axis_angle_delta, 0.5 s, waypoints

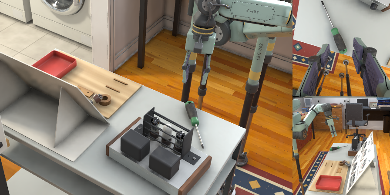R 544 24 168, 22 5 -97, 21 -98 0, 46. Base. Camera 1631 356 1037, -69 -32 -65, -45 89 4

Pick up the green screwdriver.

position: -0.8 0.5 -4.5; rotation: 0.01 -0.05 1.00 21.3
base: 0.0 0.0 0.0
